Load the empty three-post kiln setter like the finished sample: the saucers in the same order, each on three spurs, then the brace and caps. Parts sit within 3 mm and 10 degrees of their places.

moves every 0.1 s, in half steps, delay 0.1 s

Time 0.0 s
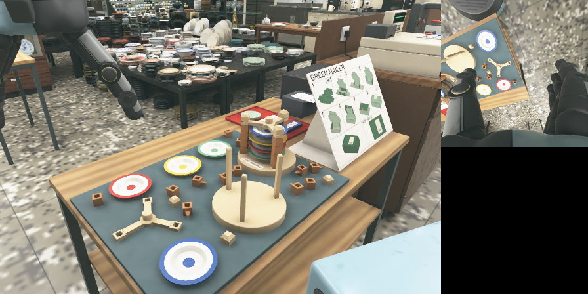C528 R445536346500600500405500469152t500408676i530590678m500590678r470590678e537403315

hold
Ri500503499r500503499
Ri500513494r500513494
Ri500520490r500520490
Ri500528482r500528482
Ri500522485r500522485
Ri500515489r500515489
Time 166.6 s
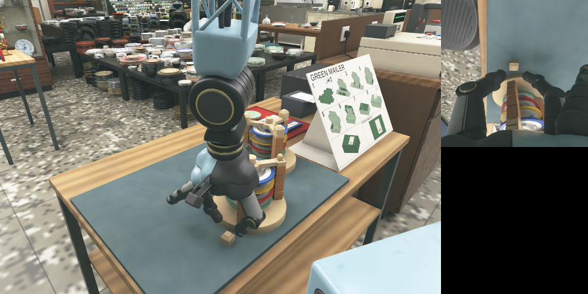C528 R503602365504599515421494561032t500471676i530625657m500527678r470623658e512421328

R500534500t500501500m500498500
R502532500t500505500m500495500
R502526500t500508500m500495500
R502516500t500509500m500495500
Rt500504500m500495500
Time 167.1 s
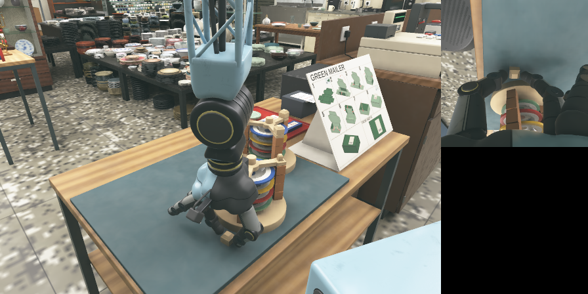C528 R503609365504599514421494561022t500477676i530625657m500522678r470623658e505428330

Rt500504500m500495500
Rt500501500i500499501m500496499r500501499
Rt500504499i500496503m500493497r500499501
Rt500507497i500493506m500489495r500494505
Ri500493506r500491507
R500498500t500508497i500492506m500489496r500491507
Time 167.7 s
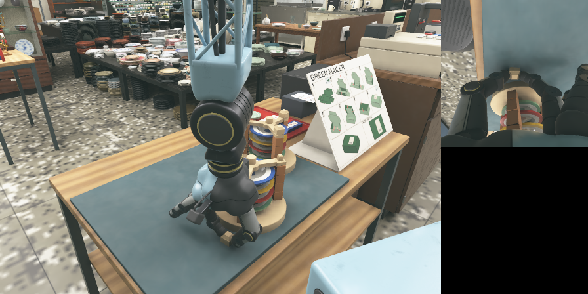C528 R503609365504599514421494561018t500478676i530621660m500519678r470621660e505428330

R498484500i500492506r500492506
R500464500i500492506r500492505
R500432500i500492505r500492505
R502404500498500500500i500492505r500493504
R502386502i500492505r500492504
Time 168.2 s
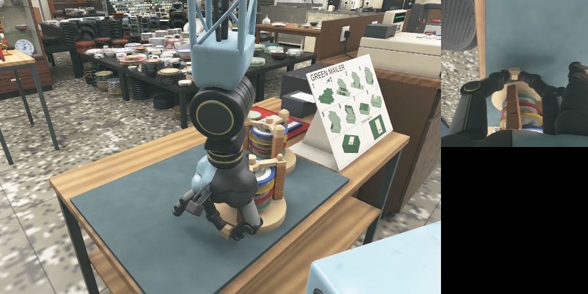C528 R503603365504599515421494561017t500479675i530610668m500519677r470608670e511422328

R504382504498502500500i500492505r500493504
R510382512500508500500i500493504r500493503
R523382523500516500500i500496502r500494503
R542406544498528500500
R560442564498540500500i500499500r500497501
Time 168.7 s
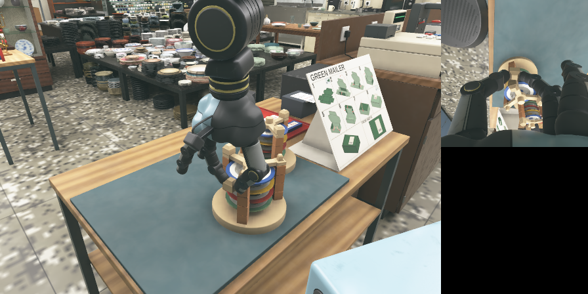C528 R505574367504599514424493565017t500479675i530599675m500519677r470598675e539403317

R575480581498550500500
R587504589498558498500i500498501
R585514587500556498500i500497501
R575518577502550498500
R556516558502538498500
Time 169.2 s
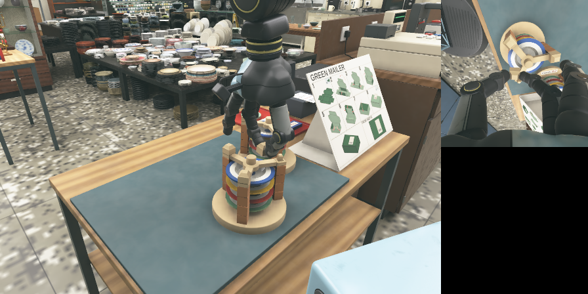C528 R525568387509599510461495592017t500479675i530596676m500519677r470595676e547403325

R540512541502526498500
R523512523502514500500
R508512512502506500500
R502510504
R500508500
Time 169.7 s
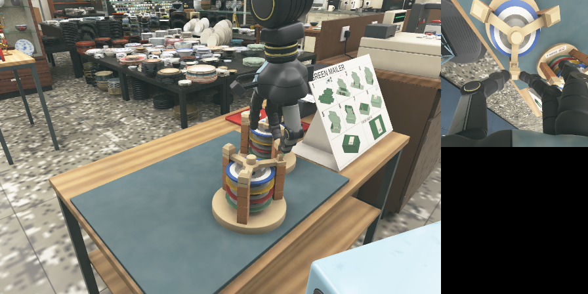C528 R533571395511599508478494597017t500479675i530595676m500519677r470595676e546406330

hold
hold
hold
R500506500
R500512500t500506498i500499500m500492498
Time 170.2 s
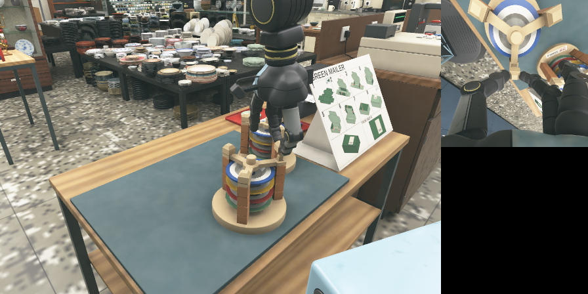C528 R533572395511599509477494597017t500479675i530595676m500519677r470595676e546406331

R500520500t500502499i500499500m500497499
R500524500t500499500i500501500m500501500
R500522498i500501500
R500518500t500499500
R500510500t500499500m500501500
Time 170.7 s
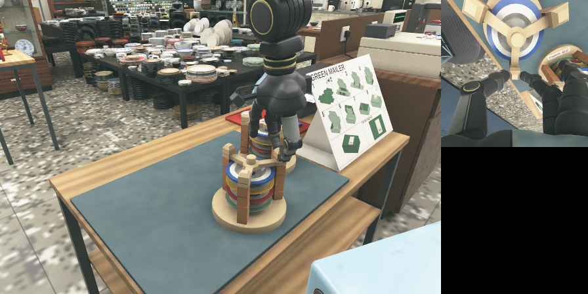C528 R533577395511599509477494597020t500478675i530596676m500521678r470595676e543408334

Rt500497500m500503500
Rt500494500i500509495m500505500r500510495
Ri500517491r500517491
Ri500523486r500517491
R500492500i500518488r500516490
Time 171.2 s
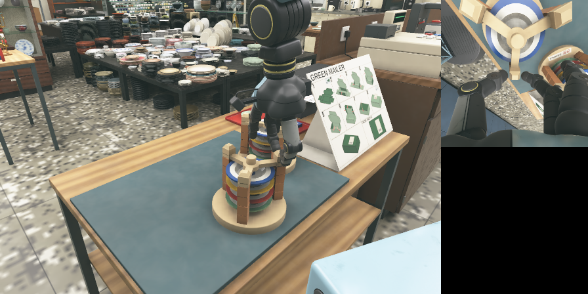C528 R533578395511599509477494597030t500472676i530607670m500525678r470606671e543409335

R500480500i500512491r500514490
R504456496t500496500i500508494m500504500r500511491
R508430488498500502500t500493500m500507500r500507494
R519412469494500506500t500490500i500502498m500510500r500504496
R532408449490500512500t500489500m500511500
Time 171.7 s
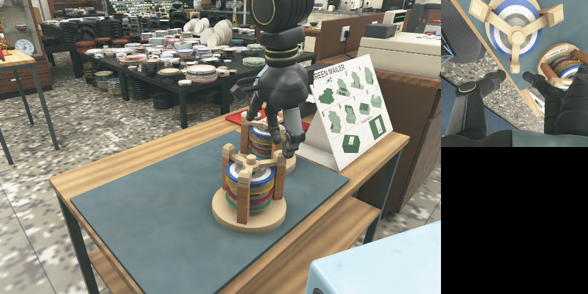C528 R534568393510599508477494597039t500468676i530623658m500530678r470623659e551402325

R538420439489500514500t500488500i500502498m500512500
R534438443490500512500t500487500i500503497m500512500
R524458457492500508500t500487500m500512500
R515476475494500504500
R508488490i500504496
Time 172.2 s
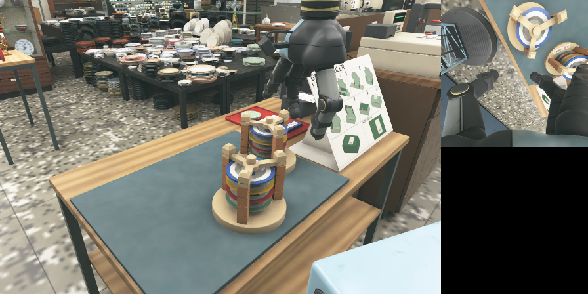C528 R541551380501600502478498597073t500451676i530622660m500547678r470624657e566394308

R502498496
R500500498498500500500
hold
hold
hold
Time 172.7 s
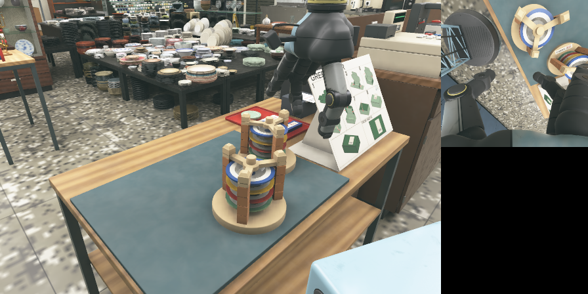C528 R542550379500600501477499597079t500448676i530622659m500550678r470625657e566394307

hold
hold
hold
hold
hold
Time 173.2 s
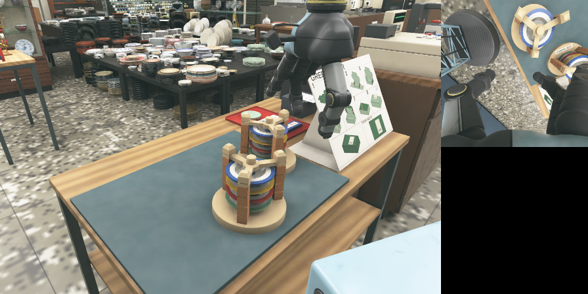C528 R542550379500600501477500597079t500448676i530622659m500550678r470625657e566394308

hold
hold
hold
hold
hold
